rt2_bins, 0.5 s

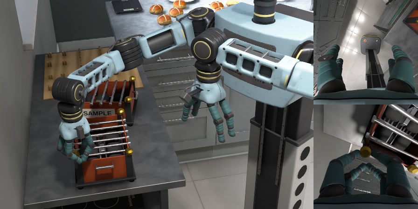R 616 -200 135, 0 0 -100, -99 11 0, 19, tips 19 -18 130, 19 17 131, -19 7 130, -19 -5 130. L 397 109 296, 0 0 -100, 0 -100 0, 112, tips 19 66 131, 19 -66 131, -19 -66 131, -19 66 131. Base. Camera 1124 804 960, -54 -67 -51, -76 65 -4

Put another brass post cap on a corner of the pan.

0 129 128 120 128 128 128 246 128 128 128 128 128 128 128 128 128 128 128 128 128 128 128 128 128 128 0 128 128 128 128 128 128 128 128 128 128 128 128 128 128 128
